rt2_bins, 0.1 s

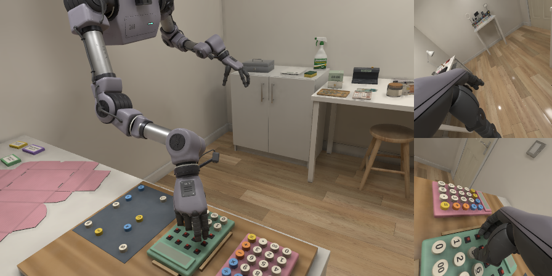R 519 -504 68, 1 -1 -100, 52 -86 1, 28, tips 15 25 124, 22 68 125, 5 69 125, -11 40 65, -27 38 59. L 325 366 202, 0 0 -100, -100 0 0, 96, tips 15 12 123, 26 -105 124, 5 -106 125, -16 -106 122, -40 -102 103. Base. Camera 800 -1012 588, -39 82 -42, 91 40 -8

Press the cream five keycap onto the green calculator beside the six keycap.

0 127 128 124 128 128 128 180 128 128 128 128 128 128 128 128 128 128 128 128 128 128 128 128 128 128 128 128 128 0 128 128 128 128 128 128 128 128 128 128 128 128 128 128 128 128 128 128
